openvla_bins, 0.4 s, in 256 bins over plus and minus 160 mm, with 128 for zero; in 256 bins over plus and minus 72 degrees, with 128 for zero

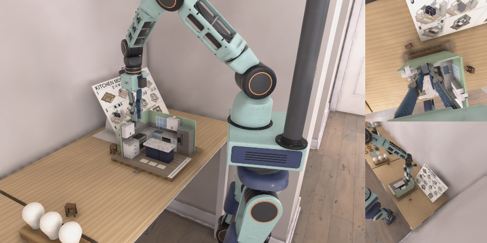R -193 -28 1222, 0 91 41, 49 -36 79, 17. Base. Camera 662, 1 -91 -41

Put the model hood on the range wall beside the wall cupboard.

128 135 132 128 128 128 14 128 128 128
